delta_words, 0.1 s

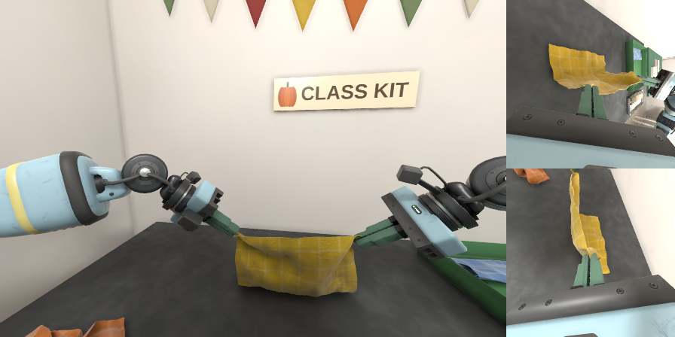R 223 195 315, -63 66 41, 14 -42 90, 2. L -48 195 357, 73 65 22, 68 -62 -40, 1. Base. Head 9 9. Camera 374, 0 15 99, 100 0 0

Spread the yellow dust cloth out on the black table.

R left 4 down 30 near 29 tipnear 1 cw 1 tipright 2 close 2 L left 4 down 30 near 29 ccw 1 tipleft 3 close 1 B500500500
